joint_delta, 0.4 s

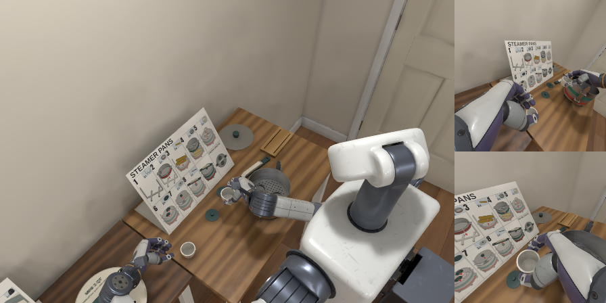R joints 11 6 -47 115 -33 -91 110, 501 -28 152, 53 36 -76, 56 -83 0, 48, tips 15 14 124, 24 76 125, 6 77 125, -10 42 56, -22 42 51. L joints 8 67 -19 101 120 -52 -7, 460 272 201, -26 -72 -65, -94 34 0, 16, tips 15 -31 124, 21 -62 125, 4 -62 125, -12 -63 122, -28 -65 110. Torso joints 850. Base. Camera -30 459 1233, 48 -44 -76, -70 -71 -3

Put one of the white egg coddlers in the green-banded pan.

R474527561598459385502485t501514498i499493499m500491498r499500500l501500501 L500500500500499500500501t500500500m500501500l500500500 B500500500
